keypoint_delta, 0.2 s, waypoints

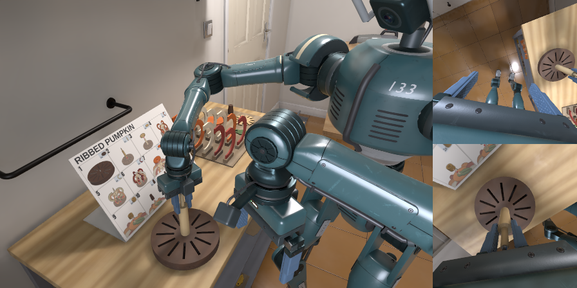R -100 574 567, 0 100 0, 79 0 61, 27. L 72 393 298, 0 100 0, -49 0 87, 110. Base. Camera 719, 0 54 84, 100 1 0

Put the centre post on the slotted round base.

R500500500517499526484499476 L500500500 B500500500
